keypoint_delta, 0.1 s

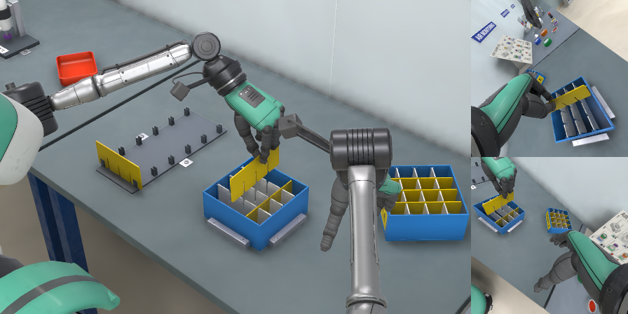R 143 713 747, -18 98 -4, 52 13 84, 96, tips 15 -12 123, 21 106 124, 4 106 125, -13 107 122, -28 104 102. L 31 794 1007, 11 99 0, -80 8 59, 0, tips 15 -40 124, 17 -52 126, 6 -45 63, -10 -42 56, -22 -42 51. Base. Camera 1739, -1 62 79, 100 2 0

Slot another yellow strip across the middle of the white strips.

R500500500 L498505500503499501503499501t501491497i502509497m500500500r499500500l500500500 B500500500
